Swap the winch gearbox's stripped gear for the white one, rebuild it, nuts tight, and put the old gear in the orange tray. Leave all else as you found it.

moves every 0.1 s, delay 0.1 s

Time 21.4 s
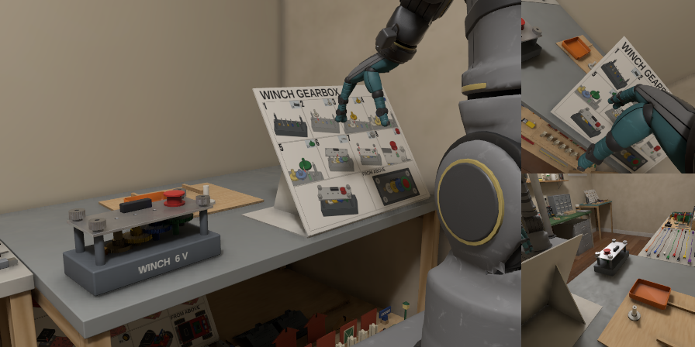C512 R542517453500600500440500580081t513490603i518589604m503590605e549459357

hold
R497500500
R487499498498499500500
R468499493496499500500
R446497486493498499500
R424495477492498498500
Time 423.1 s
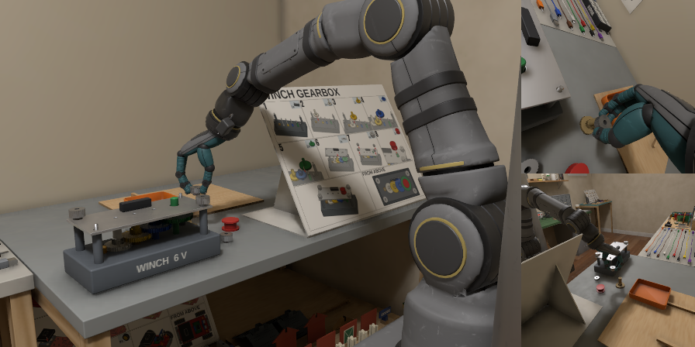C512 R468549463501600501405501531016t513526604i520554605m506554605e543484399

R493480468499448501500
R493484468499452501500e490509514
R494490469499459500500
R494498475499471500500
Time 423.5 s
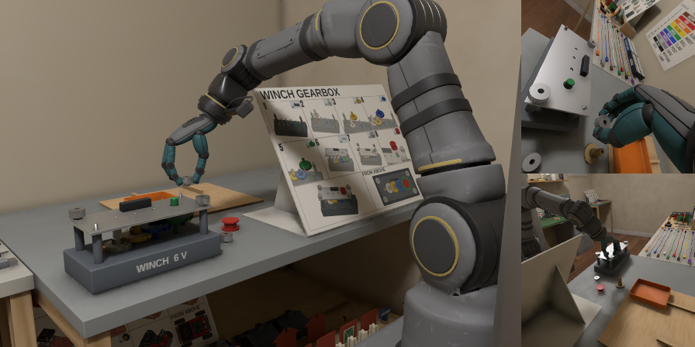C512 R466542451500600501405500469015t513526604i520554605m506554605e541487404

R496505484499483500500
R498506492499492500500
R500505497
hold
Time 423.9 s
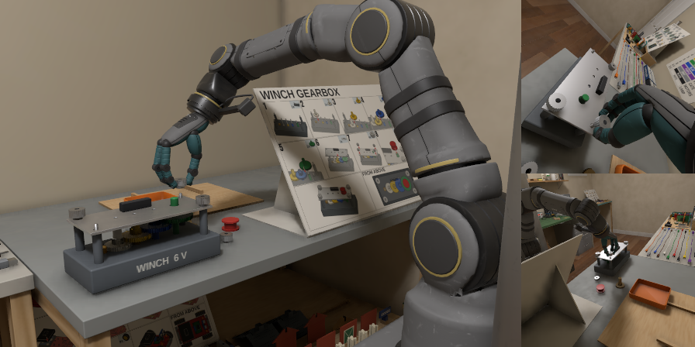C512 R464543446500600500413500451015t513526604i520554605m506554605e540488405

hold
hold
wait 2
R501502501
R501503501
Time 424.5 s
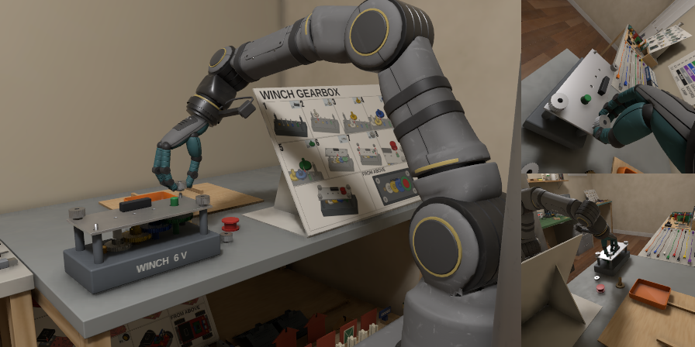C512 R465543446500600500413500450015t513526604i520554605m506554605e540488406

R501504501
R500503500
R500503500
R500503500
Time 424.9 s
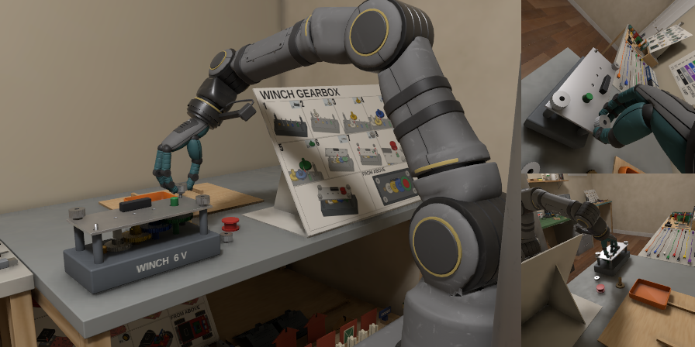C512 R465545446500600500413500450015t513526604i520554605m506554605e540488406

R500503500
hold
hold
hold
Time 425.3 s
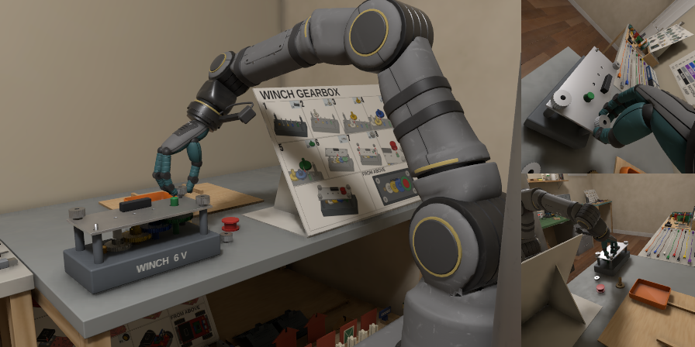C512 R465546446500600500413500450016t513526604i520554605m506553605e540488406

R501500501500511500500t501513496m499493497
R501500500500523500500t501514495m499492497
R500500500500541500500t501515495
R500500500500555500500i499493498
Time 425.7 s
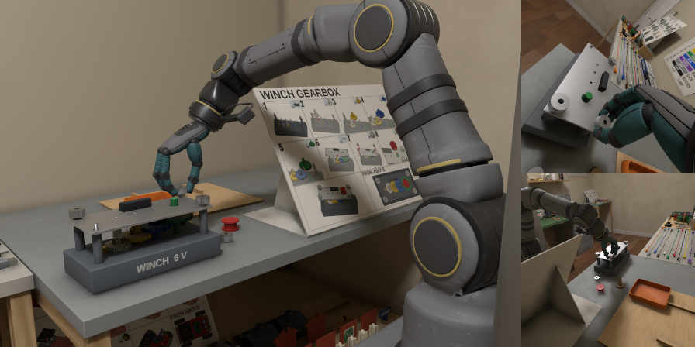C512 R465546446500600500407500463015t513526604i520554605m505553605e541486404

R500500500500563500500
R500500500500565500500
R501500500501562500500
R500500500501558501500
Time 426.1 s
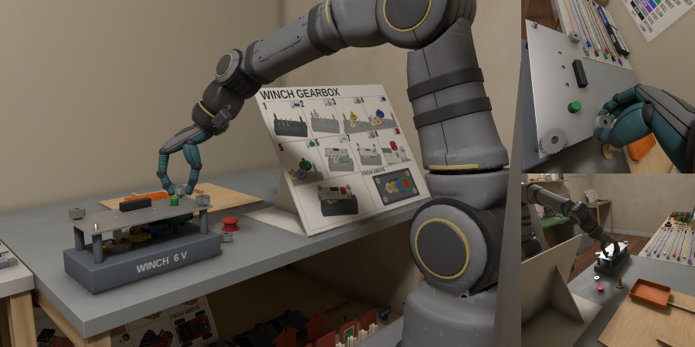C512 R465546445501600499407502537015t512526604i520554605m505553605e547480389

R500500500501556501500
R499500500501557501500
R499499501501559500500
R499499501501563500500
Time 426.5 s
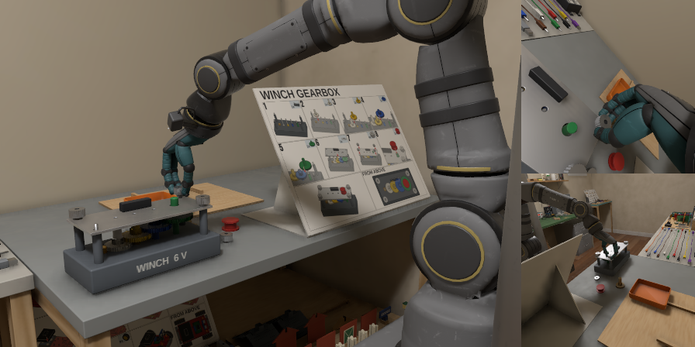C512 R465546445500600498446502584015t512527604i520554605m505554605e546480385

R499499502502567500500
R499499502502570499500
R499499502502570499500
R500499502501562499500
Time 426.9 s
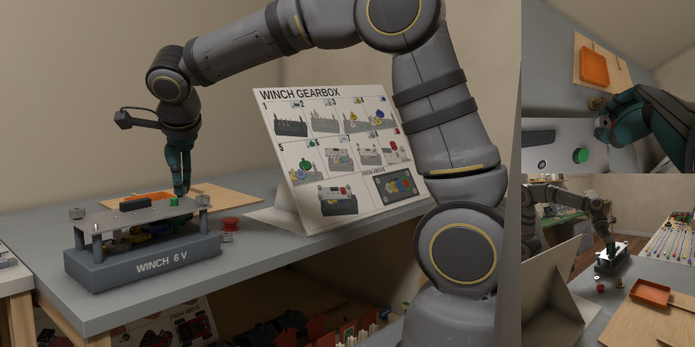C512 R464546445499600499507501600015t512526604i520553605m505553605e538482388

R500500501501547499500t503512497i499495499m500494498
R501500501500511499500t501505499i500498500m500498499
R501500501500474499500t501500500i500501500m500501500
R501500501500445499500t501499500i500502500m500501500
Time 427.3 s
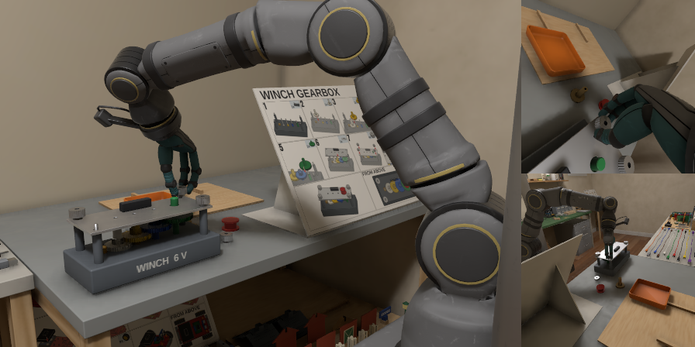C512 R464546445499600500547500588016t511525604i520553605m505554605e526489392

R501500501500431500500t500499500i500502500m500502500
R501500500500427500500t500499500i500503500m500502500
R502499500500428500500t499497500i500503500m500503500
R501499500501432500500
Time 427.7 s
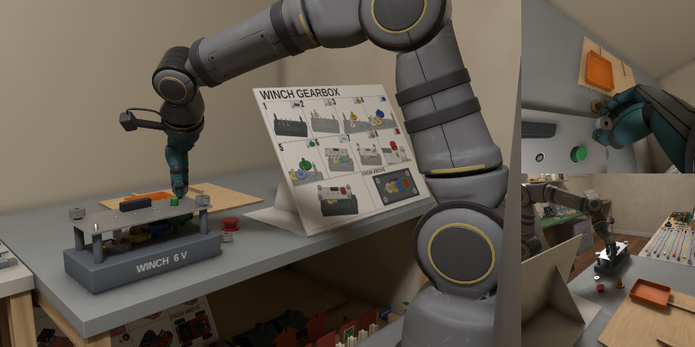C512 R464546445501600498468502595022t512522604i520557605m505557605e543481386

R501498501501438501500t500498500i500502500m500502500
R501498503501442501500
R501498503501443501500t501499500i500501500m501501500
R500499503501442502500
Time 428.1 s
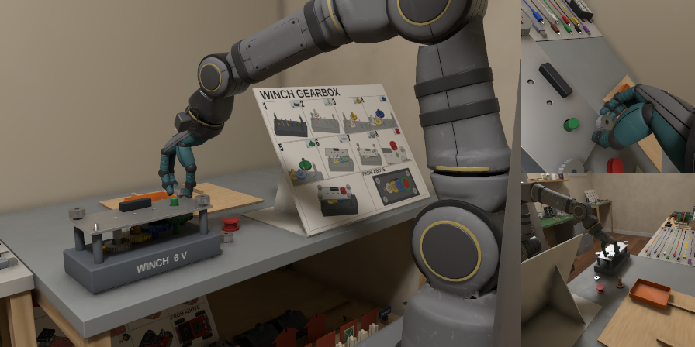C512 R465546445502600499416502555026t512520604i520558605m505559605e547480387

R499499503500438502500
R498498502499432502500
R498498501499427502500t500505500i500495500m500495500
R499498501499424502500
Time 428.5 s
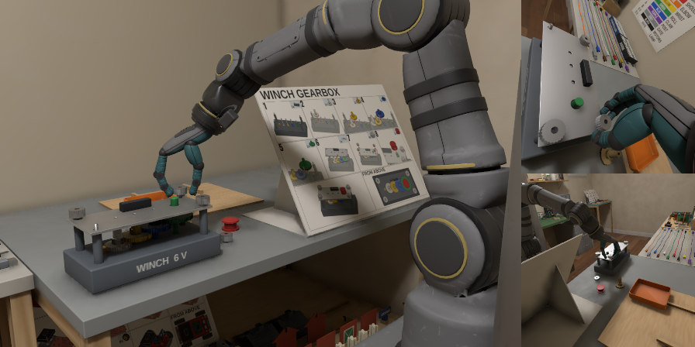C512 R465546445502600501401502487025t512521604i520558605m506558605e543483397

R500499501499439502500i500495500m500495500
R501500501498471501500t500499500i500495500m500495500
R501500500499509501500i500499500m500495500
R501500500499541500500t500501500i500499500m500499500
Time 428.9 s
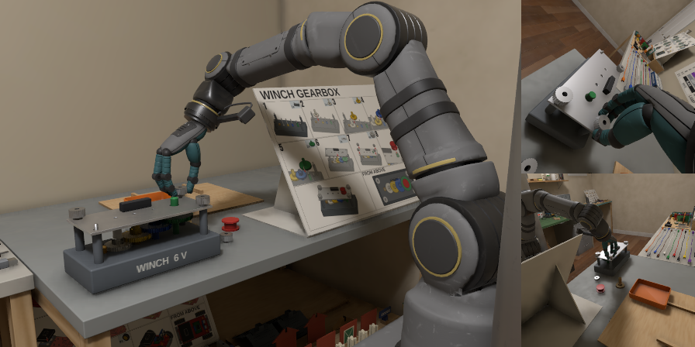C512 R464546446500600500416500446018t512522605i520553606m506552606e539489407

R501500500500561500500t501508499i499497499m500498499
R501500501500571500500t501514497i499493498m499494497
R502499501500572501500t502517495i498491497m499492496
R501499500500567501500
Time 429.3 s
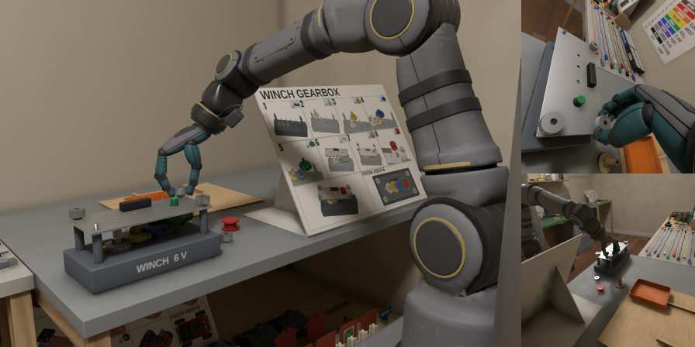C512 R465546446502600500401502513015t512525604i520553605m505552605e545482393

R501498500500561501500t503516495i498490497m500491496
R500498500501557501500
R500498500501556501500
R499498500501557501500
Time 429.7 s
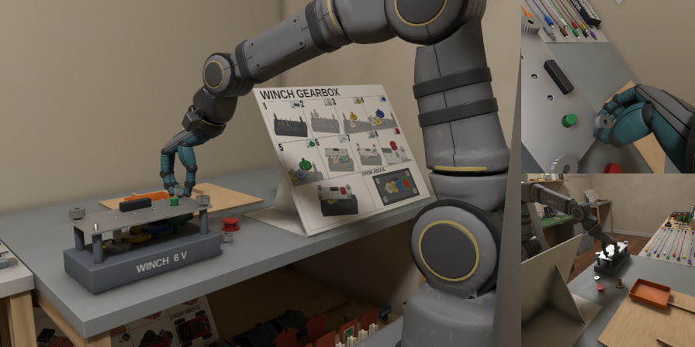C512 R465546445501600499424502565015t512526604i520553606m505552605e547480386

R499498501502562501500
R499498501502569500500
R499498501502574500500
R500498501502575500500
